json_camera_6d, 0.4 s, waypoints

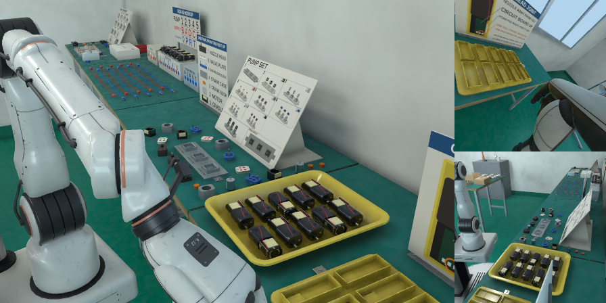R -9 269 588, 1 91 41, 86 20 -46, 77, tips 22 -2 177, 22 132 178, 9 62 106, -14 57 94, -30 55 85. Base. Camera 585, -2 -91 -42
{"arm": {"position": [-0.009, 0.269, 0.588], "rotation": [0.502, -0.356, 0.788, 0.865, 0.195, -0.463], "gripper": 0.077, "thumb": [0.022, -0.002, 0.177], "index": [0.022, 0.132, 0.178], "middle": [0.009, 0.062, 0.106], "ring": [-0.014, 0.057, 0.094], "little": [-0.030, 0.055, 0.085]}, "base": [0.000, 0.000, 0.000]}

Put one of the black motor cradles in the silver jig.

{"arm": {"position": [0.001, 0.232, 0.684], "rotation": [0.378, -0.378, 0.845, 0.926, 0.165, -0.341], "gripper": 0.049, "thumb": [0.022, 0.018, 0.177], "index": [0.022, 0.110, 0.172], "middle": [0.009, 0.062, 0.106], "ring": [-0.014, 0.057, 0.094], "little": [-0.030, 0.055, 0.085]}, "base": [0.000, 0.000, 0.000]}
